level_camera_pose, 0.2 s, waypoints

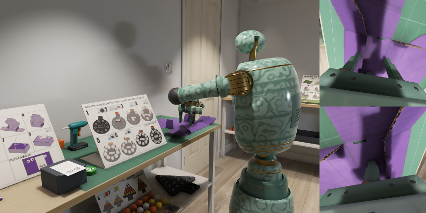R 218 432 1663, -15 97 -17, 78 1 -62, 0. L 164 402 1582, -10 99 9, -77 -14 62, 70. Base. Camera 1249, 0 18 98, 100 1 0
R555608666485597483578501438000 L541600646490599509423486562070 B500500500

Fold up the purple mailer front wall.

R555611666487597482578499438000 L540605646487599511423483561070
